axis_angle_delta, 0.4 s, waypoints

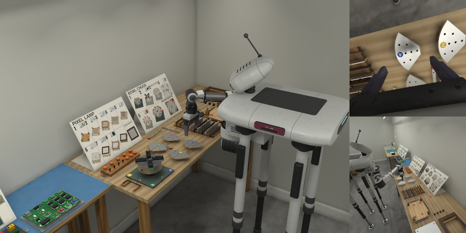R 575 -126 977, 0 0 -100, 1 100 0, 100. Base. Camera -488 1559 2063, 51 -73 -45, -82 -57 -2

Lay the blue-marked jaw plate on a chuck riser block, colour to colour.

position: -0.2 0.1 -8.8; rotation: -0.85 -0.40 0.35 0.2
